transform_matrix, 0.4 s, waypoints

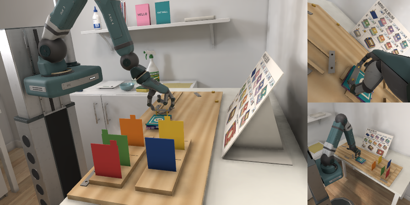R 473 168 68, -4 4 -100, 96 28 -2, 42, tips 14 9 118, 15 88 119, 6 45 63. Base. Camera 992 -650 414, -53 79 -31, 84 53 -9
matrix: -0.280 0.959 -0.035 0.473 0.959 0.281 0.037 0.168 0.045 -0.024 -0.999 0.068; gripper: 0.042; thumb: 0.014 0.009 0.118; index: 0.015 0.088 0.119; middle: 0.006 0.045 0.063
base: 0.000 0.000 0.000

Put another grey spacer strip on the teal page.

matrix: -0.281 0.959 -0.035 0.473 0.959 0.282 0.037 0.169 0.046 -0.023 -0.999 0.057; gripper: 0.027; thumb: 0.014 0.016 0.117; index: 0.016 0.077 0.118
